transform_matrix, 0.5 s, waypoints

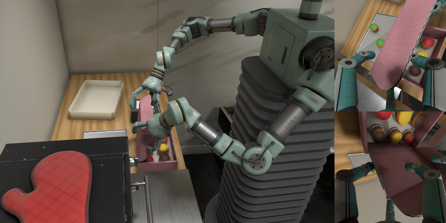R 598 -122 180, 44 48 -76, 21 77 61, 79, tips 0 -49 147, 40 23 147, -42 24 147. L 600 57 177, 43 -49 -76, -67 -74 10, 80, tips 0 47 147, 40 -23 147, -44 -24 147. Base. Camera 666 938 870, -14 -82 -55, -99 15 3
right matrix: -0.872 0.212 0.442 0.598 0.429 0.765 0.480 -0.122 -0.236 0.608 -0.758 0.180; gripper: 0.079; thumb: 0.000 -0.049 0.147; index: 0.040 0.023 0.147; middle: -0.042 0.024 0.147
left matrix: 0.609 -0.667 0.429 0.600 -0.465 -0.739 -0.488 0.057 0.642 0.097 -0.760 0.177; gripper: 0.080; thumb: 0.000 0.047 0.147; index: 0.040 -0.023 0.147; middle: -0.044 -0.024 0.147
base: 0.000 0.000 0.000

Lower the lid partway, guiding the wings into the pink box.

right matrix: -0.938 0.037 0.343 0.587 0.234 0.800 0.553 -0.117 -0.254 0.599 -0.759 0.174; gripper: 0.080; index: 0.041 0.023 0.147; middle: -0.041 0.023 0.147
left matrix: 0.483 -0.814 0.323 0.588 -0.596 -0.575 -0.560 0.052 0.642 0.078 -0.763 0.172; gripper: 0.075; index: 0.041 -0.024 0.147; middle: -0.038 -0.020 0.147
base: 0.000 0.000 -0.001
